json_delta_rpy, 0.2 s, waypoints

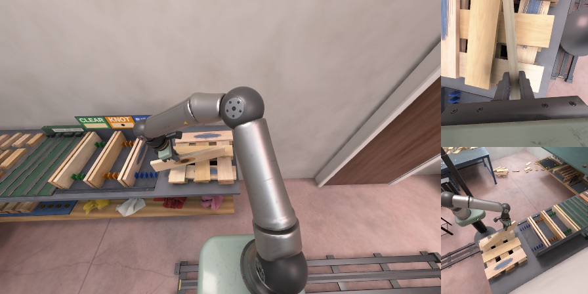R 457 342 176, 19 -25 -95, -96 -26 -12, 15. Base. Camera 12 147 739, 67 -2 -74, -3 -100 0

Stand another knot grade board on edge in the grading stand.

{"arm": {"position": {"x": 1.3, "y": 9.3, "z": 1.1}, "rotation": {"roll": -1.7, "pitch": 5.6, "yaw": 1.9}, "grip": 0.00}}
